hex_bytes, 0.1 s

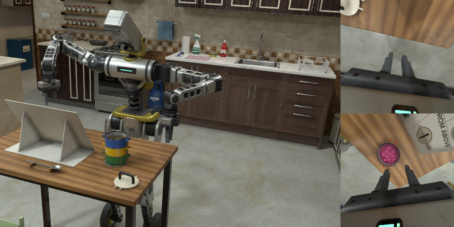R -651 589 1812, 1 100 1, -67 1 -74, 42. L 29 634 1469, 0 100 0, 34 0 94, 24. Base. Camera 786, 2 32 95, 100 -6 0

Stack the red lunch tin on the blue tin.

7CE812927803803989BA0800800800800800800C80800800800
